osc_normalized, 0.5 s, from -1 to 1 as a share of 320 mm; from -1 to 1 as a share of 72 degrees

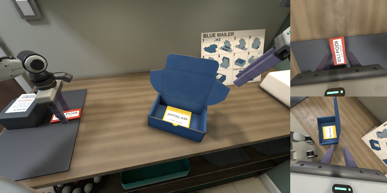R 594 -145 229, 7 41 -91, 96 -28 -5, 39. L 380 493 22, 0 0 -100, -83 -56 0, 57. Base. Head 20 42. Camera 149 29 472, 70 26 -67, 34 -94 0

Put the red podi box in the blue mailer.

[0.000, 0.000, 0.000, 0.000, 0.000, 0.000, 0.38, 0.062, -0.125, 0.188, 0.000, -0.001, -0.117, 0.15, 0.000, 0.000, 0.000, 0.000, 0.000]
